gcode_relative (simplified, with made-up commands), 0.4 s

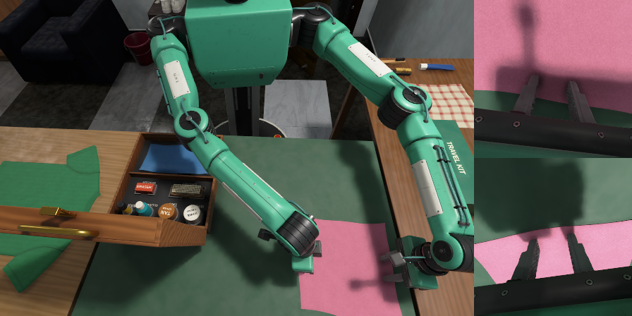R 754 148 16, 5 25 -97, -99 16 -1, 39. L 790 357 16, -5 -26 -96, -99 16 1, 39. Base. Camera 908 -3 767, -56 -3 -83, 3 100 -6

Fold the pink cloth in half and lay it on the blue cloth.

T1 G91 G1 X-0.5 Y-0.6 Z-0.7 A0.6 B-0.1 C0.0 S28.5
T2 G91 G1 X0.2 Y-0.1 Z0.2 A0.4 B-0.2 C0.1 S29.3
